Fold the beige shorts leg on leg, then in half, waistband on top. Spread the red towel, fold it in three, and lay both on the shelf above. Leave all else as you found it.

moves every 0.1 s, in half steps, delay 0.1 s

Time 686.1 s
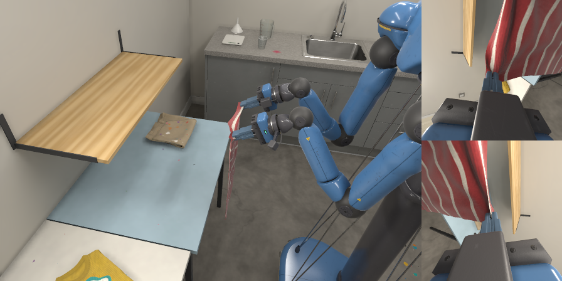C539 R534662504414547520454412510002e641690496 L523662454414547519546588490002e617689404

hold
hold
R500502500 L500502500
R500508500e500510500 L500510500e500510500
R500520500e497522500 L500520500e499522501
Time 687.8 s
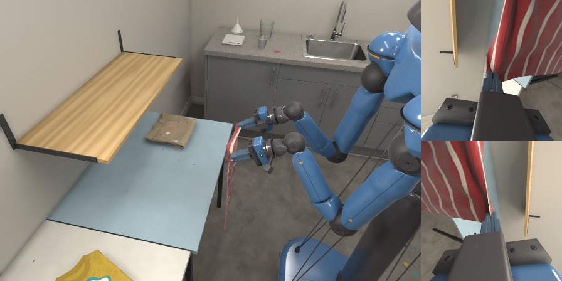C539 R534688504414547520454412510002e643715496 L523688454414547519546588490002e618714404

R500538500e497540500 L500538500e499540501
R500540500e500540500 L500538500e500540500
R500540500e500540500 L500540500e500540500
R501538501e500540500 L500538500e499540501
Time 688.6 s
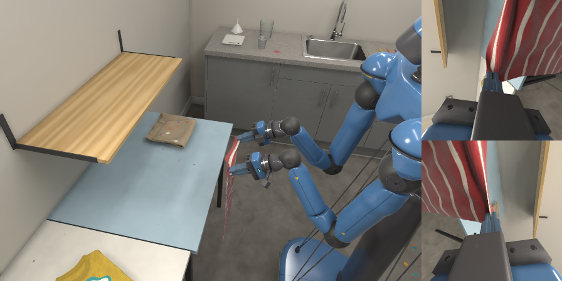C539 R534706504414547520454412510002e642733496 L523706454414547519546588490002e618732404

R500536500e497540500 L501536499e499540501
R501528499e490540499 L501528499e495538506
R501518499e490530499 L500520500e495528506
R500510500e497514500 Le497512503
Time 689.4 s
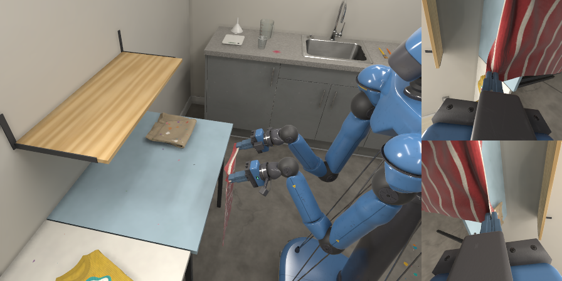C539 R534715504414547520454412510002e641744496 L523715454414547519546588490002e617743405

R500500500
B502500500
B504500500
B508500500
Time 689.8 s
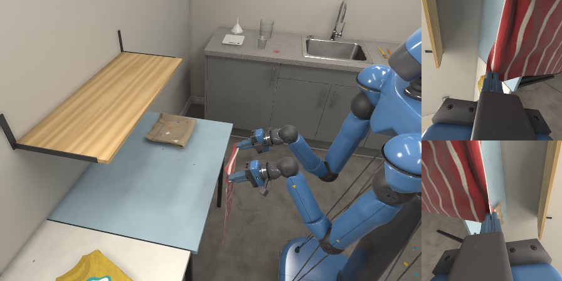C539 R534715504414547520454412510002e641744496 L523715454414547519546588490002e617743405

B512500500
B517501500
B521501500
B524500500
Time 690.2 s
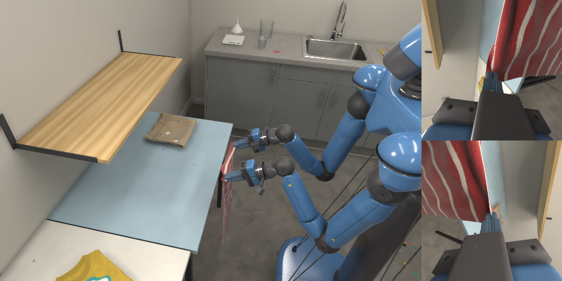C539 R529715505414547520454412510002e636744497 L518715455414547519545588490002e612743406

B527499500
B530500500
B533500500
B536500500
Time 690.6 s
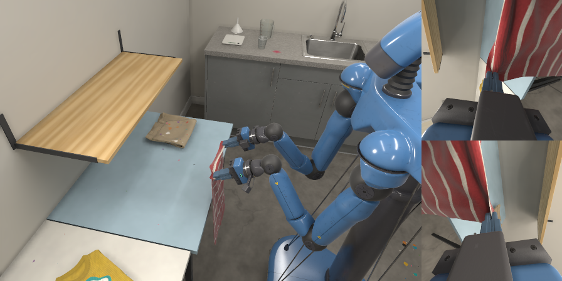C539 R517715508414547520454412510002e624744500 L506715458414547519546588490002e600743408

B538500500
B539501500
B539500500
B540500500
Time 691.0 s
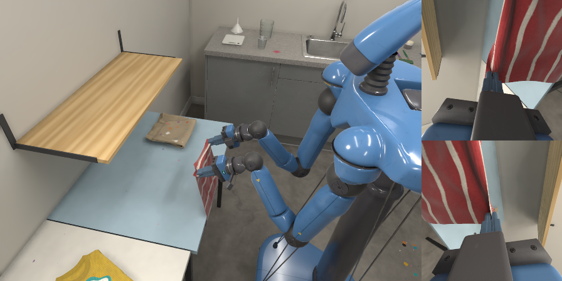C539 R501715511414547520454412510002e608744503 L490715462414547519546588490002e584743412

B541500500
B540500500
B539500500
B538500500
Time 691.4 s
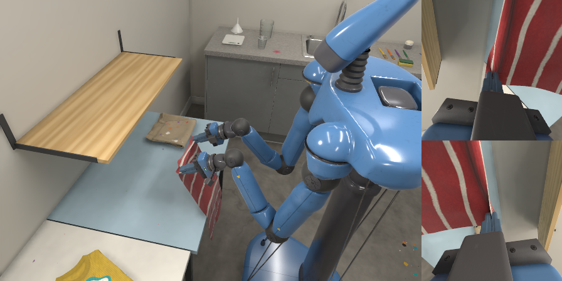C539 R483715516414547520454412510002e590744507 L472715466414547519546588490002e566743416

B536500500
B534500500
B531500500
B528500500
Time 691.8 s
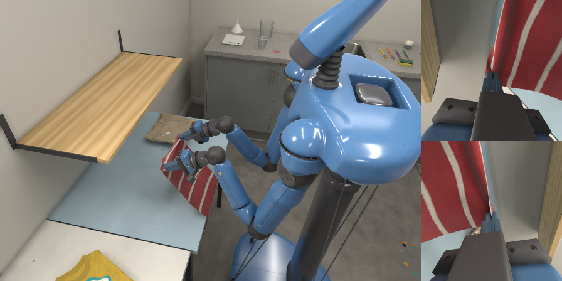C539 R467715519414547520454412510002e574744511 L456715469414547519546588490002e550743420

B525500500
B522500500
B518500500
B513500500
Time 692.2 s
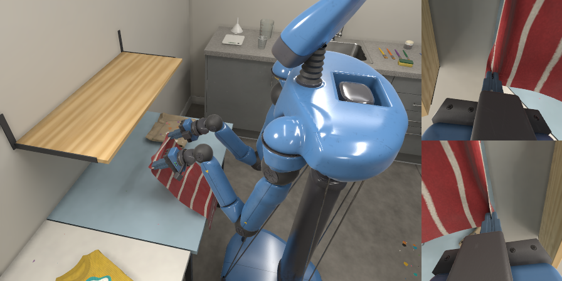C539 R456715522414547520454412510002e563744513 L445715472414547519546588490002e539743422

B509500500
B505500500
hold
hold
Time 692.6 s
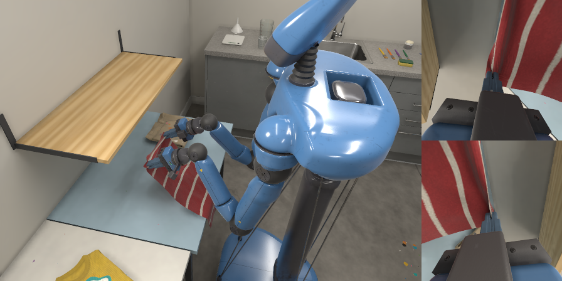C539 R452715523414547520454412510002e559744514 L440715473414547519546588490002e534743423

hold
R494510500498500496500 L494510500498500496500
R483526500498500490500 L483526500498500490500
R473540502497500486500 L473540502497500486500
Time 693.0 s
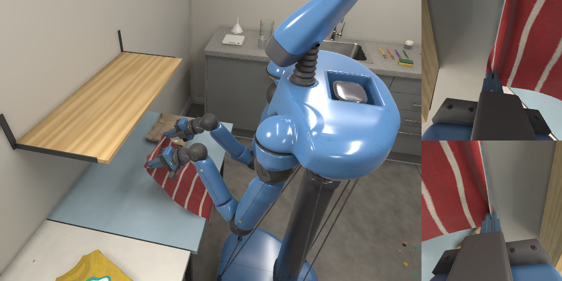C539 R452716523415548520453412511002e558744514 L440716473414548519547588489002e534743423

R470548502495500482500 L469550501495500482500
R468552502495500479500 L469552501495500479500
R468552502495500479500 L469552504495500479500
R469550504495500479500 L469550504495500479500
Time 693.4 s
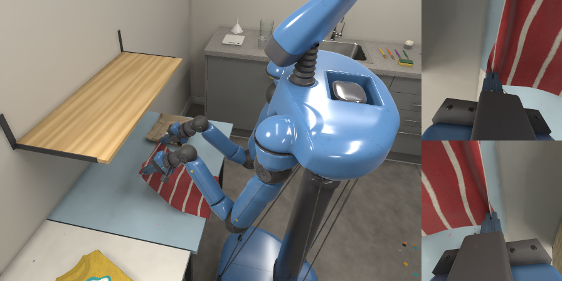C539 R445726523422560518442420513002e552743515 L434726473422559517558580487002e529742425

R468550505495498479500 L469550504495500479500
R468550505495498479500 L468550505495500479500
R469550507495500479500 L468552505497498477500
R469550507494500478500 L469550507495498476500
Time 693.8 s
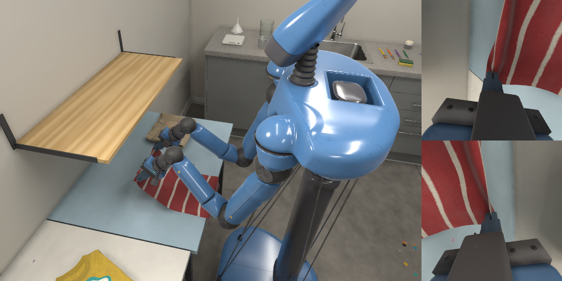C539 R437738524432572515429431515002e543740515 L426738474432572515570569484002e522739428

R469550507495500476500 L469548507495500476500
R469550507495500473500 L469550507495500473500
R469548507495500473500 L469550507495500473500
R469548507494500475500 L469548507494500475500
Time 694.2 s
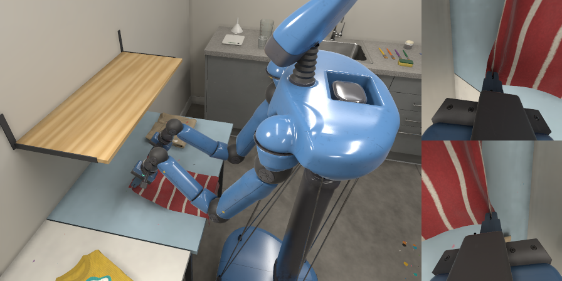C539 R430750525447584512418446518002e533736516 L419750476447584512582554482002e512734432

R469548507494500475500 L469546507494500475500
R469546509494500475500 L469546507494500475500
R471544508495500476500 L469544507495500476500
R476534505497500480500 L476534505497500480500
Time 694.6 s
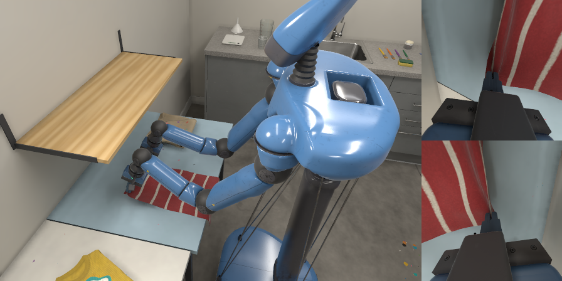C539 R423761527465594507409465520002e520728518 L412761477465594507591535480002e500726436

R483524503497500486500 L483524503497500486500
R493510502498500493500 L492512500498500493500
R499500501
L503498500
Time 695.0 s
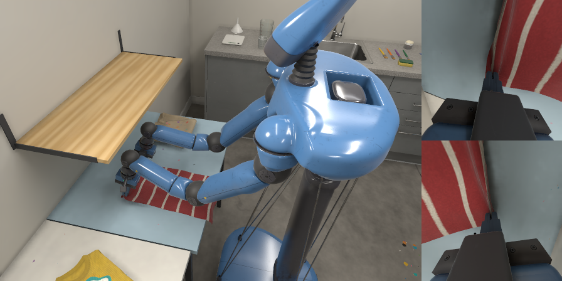C539 R419766528476597505405476521002e512721520 L408767478476597505595524479002e493719439

hold
hold
hold
hold
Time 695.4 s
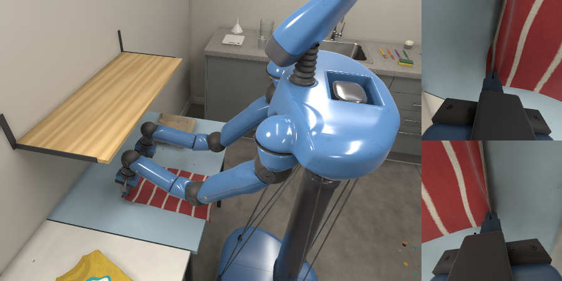C539 R419766528476597505405475521002e512721520 L408766478476597505595525479002e493719439

R501500499
hold
hold
hold
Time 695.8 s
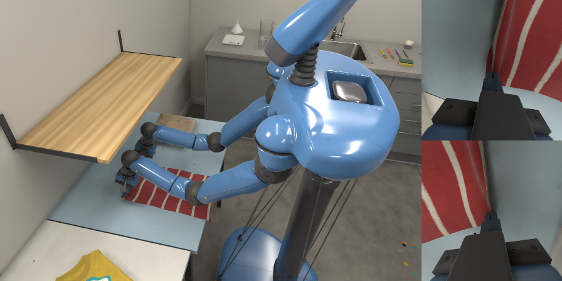C539 R419766528476597505405475521002e512721519 L408766478476597505595525479002e493719439

hold
hold
hold
hold
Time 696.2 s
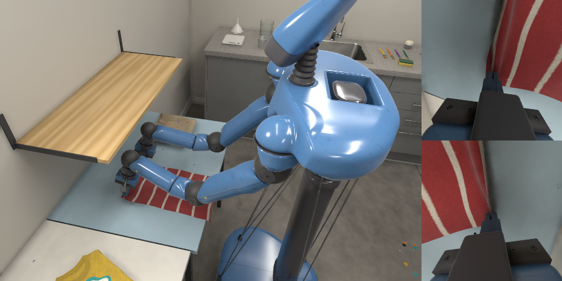C539 R419766528476597505405475521002e512721519 L408766478476597505595525479002e493719439

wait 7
R493500502 L493502502
R486504503 L486504503
R478506506 L477504503
R472508506 L472506506
